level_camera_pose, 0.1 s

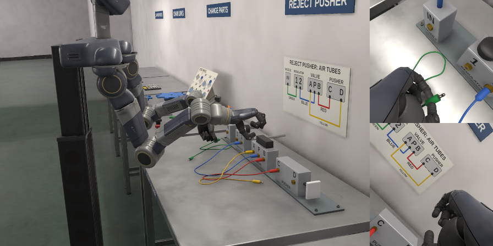R 245 404 1364, 61 79 3, 74 -58 34, 14, tips 17 26 106, 17 67 107, 6 44 75, -10 40 66, -22 39 59. L 126 579 1822, 37 80 -47, -5 -49 -87, 0, tips 17 -35 106, 19 -55 109, 7 -45 63, -10 -43 56, -22 -42 51. Base. Camera 631, -1 25 97, 100 4 0
R561601591561579503574442534014t500500500i500500500m500500500r500500500l500500500 L531645706537580453495451413000t500500500i500500500m500500500r500500500l500500500 B500500500

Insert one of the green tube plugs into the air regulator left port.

Rt500500499 L533646706539578451502446416000t504477484i506525479
